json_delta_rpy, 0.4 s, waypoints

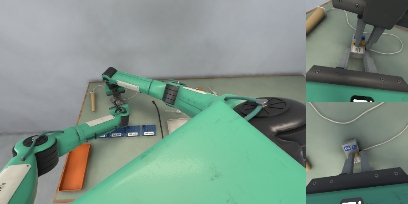R 701 -171 38, 1 0 -100, -33 -94 -1, 17. L 676 -154 19, 85 -19 -50, -22 -98 0, 34. Base. Head -35 54. Camera 117 -44 765, 48 -34 -81, -57 -82 0

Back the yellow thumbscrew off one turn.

{"right": {"position": {"x": 0.9, "y": 1.7, "z": 0.2}, "rotation": {"roll": 0.1, "pitch": 0.2, "yaw": -37.6}}, "left": {"position": {"x": 0.0, "y": 0.1, "z": 0.0}, "rotation": {"roll": -0.1, "pitch": -0.1, "yaw": 0.0}, "grip": 0.22}}
